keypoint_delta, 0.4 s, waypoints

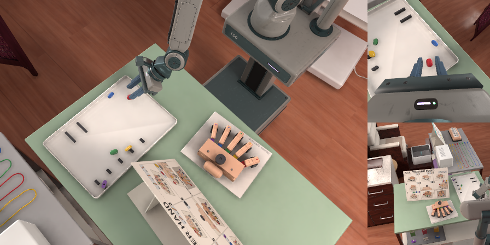R -117 1007 559, -67 72 -17, -26 -1 97, 32. Base. Camera 1904, 6 91 40, 100 -7 0

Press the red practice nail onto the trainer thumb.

R493525498500500500500500500 B500500500
